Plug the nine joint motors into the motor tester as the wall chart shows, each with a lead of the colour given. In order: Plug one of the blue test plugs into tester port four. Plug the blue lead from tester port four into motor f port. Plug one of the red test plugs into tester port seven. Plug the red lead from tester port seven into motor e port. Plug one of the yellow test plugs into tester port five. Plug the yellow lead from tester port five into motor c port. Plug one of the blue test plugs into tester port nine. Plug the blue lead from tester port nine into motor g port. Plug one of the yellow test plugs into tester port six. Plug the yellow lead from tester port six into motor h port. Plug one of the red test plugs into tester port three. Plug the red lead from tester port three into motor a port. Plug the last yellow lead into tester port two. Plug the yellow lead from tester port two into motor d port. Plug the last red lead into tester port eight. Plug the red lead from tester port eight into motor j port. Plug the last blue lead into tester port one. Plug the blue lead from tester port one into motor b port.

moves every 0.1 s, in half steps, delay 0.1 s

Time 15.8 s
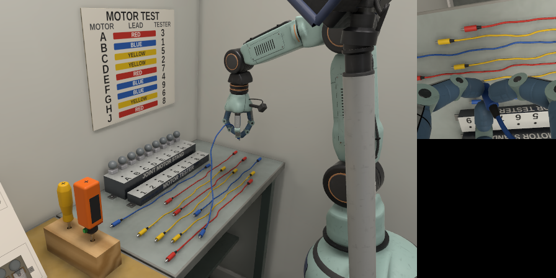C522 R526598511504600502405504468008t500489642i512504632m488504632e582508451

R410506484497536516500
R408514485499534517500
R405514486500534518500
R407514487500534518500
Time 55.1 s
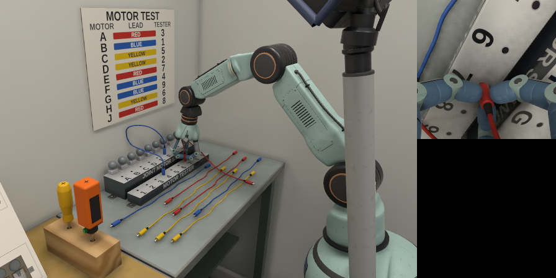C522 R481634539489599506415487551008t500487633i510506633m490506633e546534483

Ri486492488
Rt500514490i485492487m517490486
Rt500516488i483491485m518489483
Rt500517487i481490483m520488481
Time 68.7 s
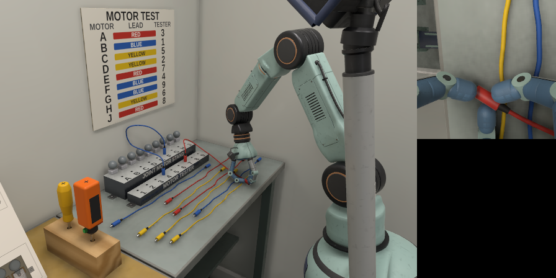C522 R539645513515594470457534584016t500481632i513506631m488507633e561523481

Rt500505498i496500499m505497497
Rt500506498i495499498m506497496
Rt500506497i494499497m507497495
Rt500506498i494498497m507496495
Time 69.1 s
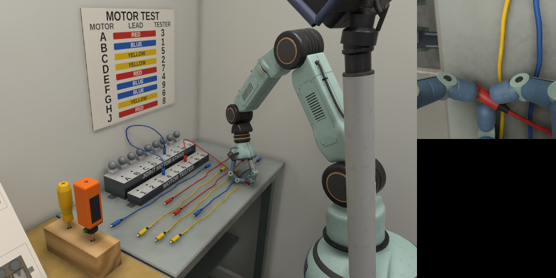C522 R539645513515594470457534584013t500482632i512505631m489506632e561523481

Rt500507497i493498496m508496494
Ri492497496m508495494
hold
R500496500t500508496i491496495m510495493
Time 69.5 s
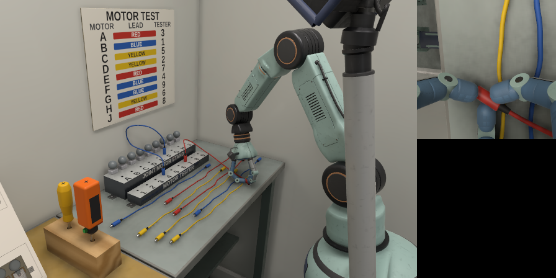C522 R539645513516594470457534584013t500483632i512505631m489506632e561523481

R500484500
R500466500t500509495i489496493m511493492
R500452500
R500462500t500509494i488495492m512492491
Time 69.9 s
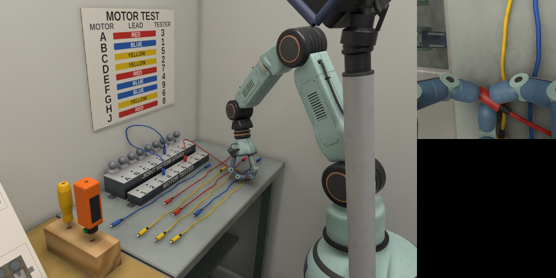C522 R539640513516594470457534584012t500484632i512505631m489507632e563521479

hold
Rt500510493i487494490m514492489
hold
Rt500511492i486494489m515491488
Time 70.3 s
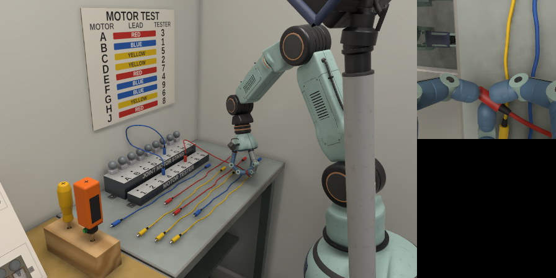C522 R539636513516594470457534584011t500484632i512505631m490507632e564520477

Ri485494489
Rt500512492i484494488m516490487
hold
Rt500513491i483493487m517489486
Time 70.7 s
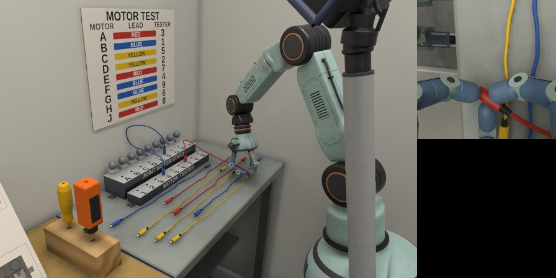C522 R539636513516594470457534584011t500484632i512504631m490507632e564520477

Ri482493486m517489485
hold
Rt500507499i481492485m518488484
Rt500507506i486494490m512492491
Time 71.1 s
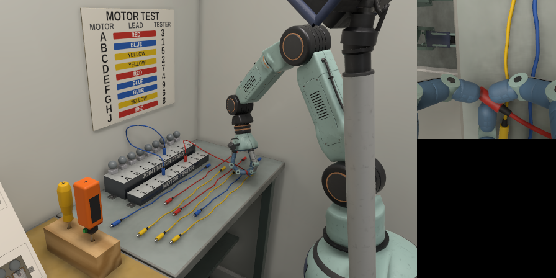C522 R539636513516594470457534584011t500485633i512504631m490507632e564520477

hold
Ri486496490m513495491
Rt500506500
Rt500506501i486497490
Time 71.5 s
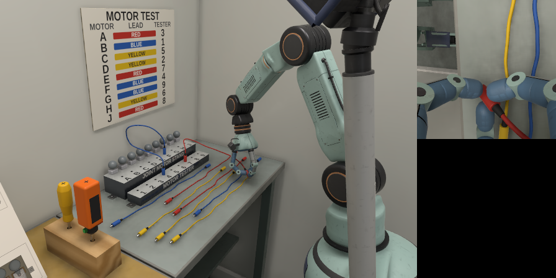C522 R539636513516594470457534584009t500487640i512502632m489505632e564520477

Rt500507501m512496493
hold
hold
hold
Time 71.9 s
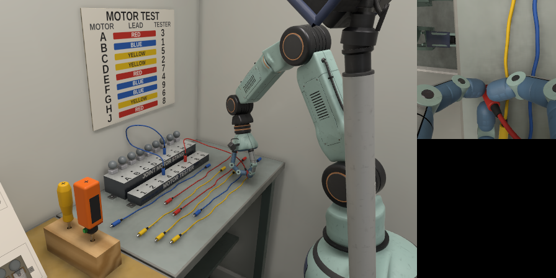C522 R539636513516594470457534584007t500490643i512502632m489507633e564520477

hold
hold
hold
hold
R495508506
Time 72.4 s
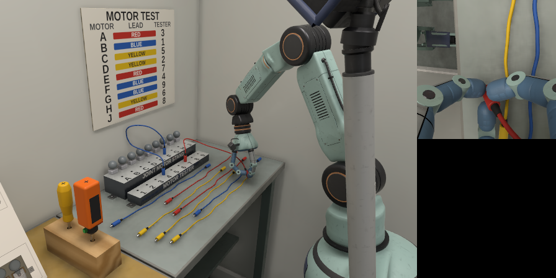C522 R539636513516594470457534584007t500490643i512502632m489507633e564520477

R492518512
R493522510
R498520504501500503500
R500510500
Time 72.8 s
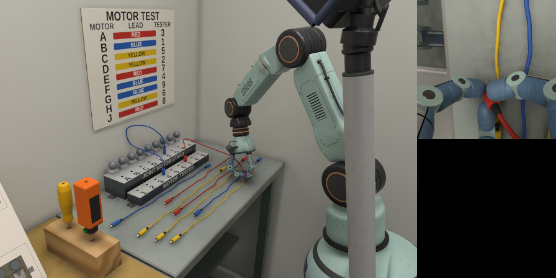C522 R538640515516594470457534584007t500490643i512502632m489507633e563522479

hold
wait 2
Rt500503498i489497492m509496494
Rt500501500i496499498m503498499
Rt500499500i501501500m499500500
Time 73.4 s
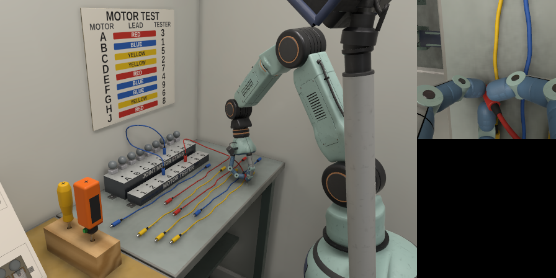C522 R538641515515594470457533584007t500490643i512502632m489507633e562522480

Rt500496500i503503501m497501500
Rt500494500i505504501m495503500
Rt500485494i510509500m489506499
Rt500490492i505507500m494503499
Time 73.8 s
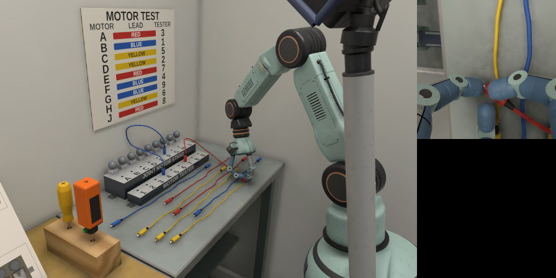C522 R538641515515594470457533584013t500487643i515503632m486508633e562522480

Rt500496492i500504500m499500499
hold
Rt500502498
hold
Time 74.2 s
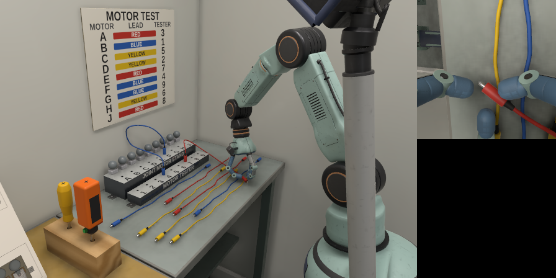C522 R538641515515594470457533584026t500479634i518510632m482510632e562522480

Rt500501499
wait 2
R498482504499494497500
R494464508499488497500
R494462508498486499500
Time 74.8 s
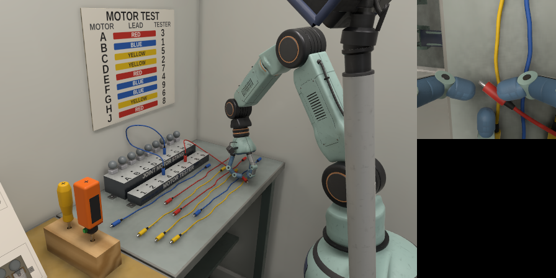C522 R538639515516594470455534583024t500480633i517509632m482510632e563522479

R495470506498488499500
R497484505
hold
R500500500
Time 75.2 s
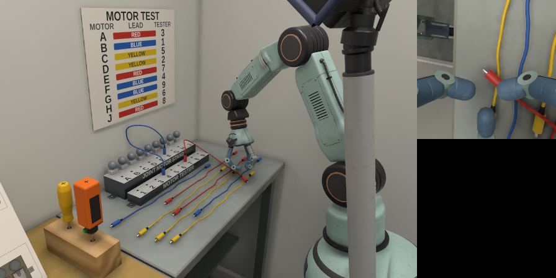C522 R537633517519594471449534579024t500480633i517509632m482510632e563521478

hold
R501502498
R501510498500508500500
R503518499500516500500
R505528498500524500500
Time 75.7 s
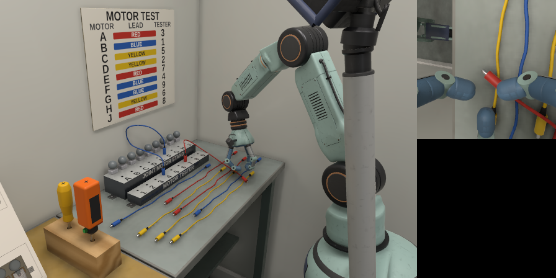C522 R537634516518594470452535581024t500480633i517509632m482510632e563521478

R505534498502528501500
R504532497502524501500
R502528496500516500500
R500526500
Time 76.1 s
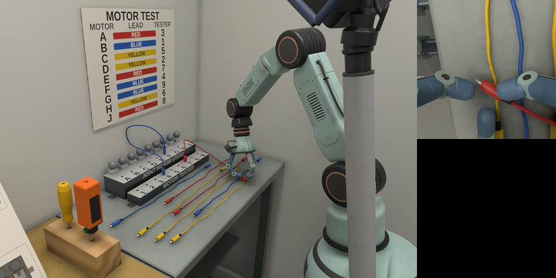C522 R538641516512594468468534588024t500480633i517509632m482510632e563522481

R500524500
R500516500
hold
Ri500501501
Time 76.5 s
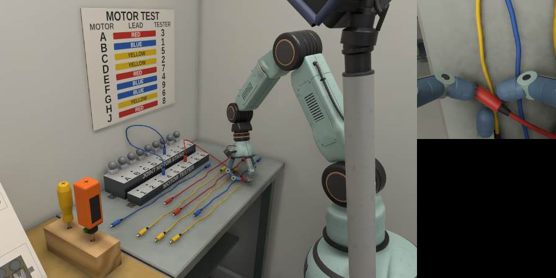C522 R538645516511594468469534589024t500480633i517509632m482509632e561524483

Rm501501501
Rm501502501
Ri500502501
hold
